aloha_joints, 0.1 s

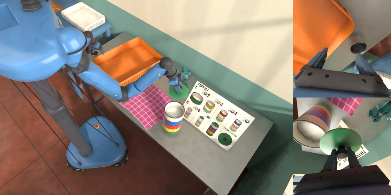R joints 21 23 109 -10 -107 17, 558 -438 330, 32 -30 -90, 68 73 0, 32. L joints 30 -10 113 0 -84 -1, 398 400 125, 28 16 -95, -48 88 0, 87. Torso joints 822. Base. Camera -53 -930 1298, 34 47 -81, 80 -59 -1
[0.522, -0.170, 1.966, 0.002, -1.462, -0.019, 0.93, 0.372, 0.398, 1.903, -0.169, -1.873, 0.288, 0.34, 0.822, 0.000, 0.000, 0.000]

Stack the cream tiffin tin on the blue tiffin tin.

[0.513, -0.172, 1.969, -0.004, -1.463, -0.010, 0.93, 0.379, 0.401, 1.895, -0.163, -1.868, 0.285, 0.00, 0.822, -0.008, 0.026, 0.024]
